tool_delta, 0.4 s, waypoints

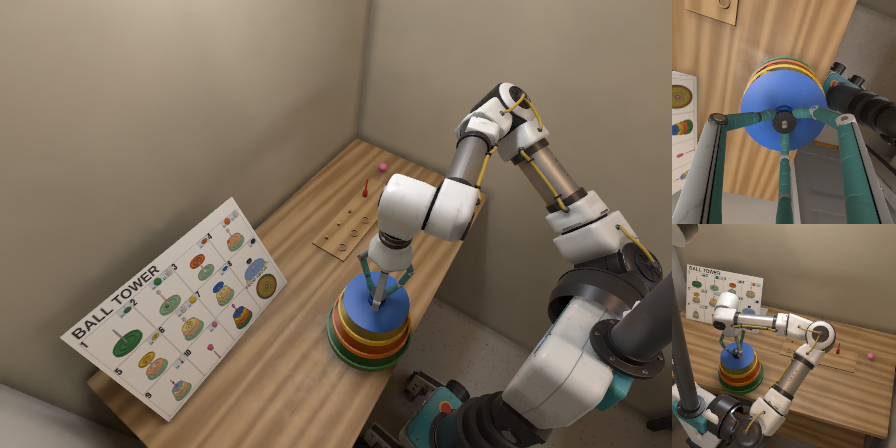R 129 671 372, 0 100 0, 67 0 -74, 29, tips 0 -20 199, 18 10 199, -19 13 200. Base. Camera 862, 4 76 65, 100 -5 0

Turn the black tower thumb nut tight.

R500500499500500624485t500523492i469486487m529479486 B500500500
